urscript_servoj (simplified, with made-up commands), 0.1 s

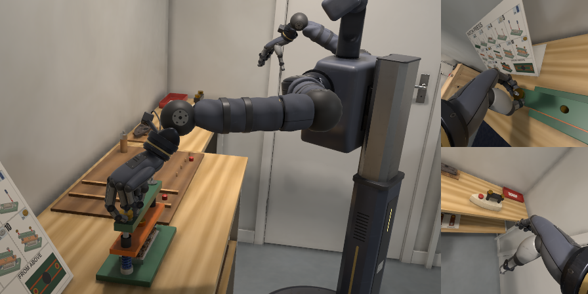R joints 89 65 -61 107 -106 88 -142, 539 -324 279, 0 0 -100, 100 1 0, 96, tips 15 -12 123, 21 106 124, 4 106 125, -13 107 122, -28 104 102. L joints 78 131 -85 80 80 -54 29, 92 840 160, -1 1 -100, -27 -96 -1, 18, tips 21 -28 124, 23 -66 125, 6 -57 123, -10 -43 56, -22 -41 51. Torso joints 673. Base. Camera -587 1397 621, 59 -74 -33, -77 -64 6
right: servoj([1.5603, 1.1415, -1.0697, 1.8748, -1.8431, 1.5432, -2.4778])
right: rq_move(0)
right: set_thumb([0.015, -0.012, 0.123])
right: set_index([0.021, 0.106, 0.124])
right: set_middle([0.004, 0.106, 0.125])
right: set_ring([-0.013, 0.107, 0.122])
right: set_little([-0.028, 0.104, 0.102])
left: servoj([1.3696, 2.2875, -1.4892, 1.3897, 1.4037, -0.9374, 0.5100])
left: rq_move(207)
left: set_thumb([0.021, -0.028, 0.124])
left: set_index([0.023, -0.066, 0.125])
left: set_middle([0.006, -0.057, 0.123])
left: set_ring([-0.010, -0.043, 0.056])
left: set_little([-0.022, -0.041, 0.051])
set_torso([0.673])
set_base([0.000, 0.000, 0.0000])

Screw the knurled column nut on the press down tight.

right: servoj([1.5600, 1.1406, -1.0703, 1.8738, -1.8438, 1.5429, -2.4780])
left: servoj([1.3706, 2.2861, -1.4875, 1.3877, 1.4086, -0.9366, 0.4974])
left: rq_move(247)
left: set_thumb([0.017, -0.039, 0.121])
left: set_index([0.022, -0.059, 0.123])
left: set_middle([0.006, -0.055, 0.122])
left: set_ring([-0.010, -0.043, 0.055])
left: set_little([-0.021, -0.041, 0.052])
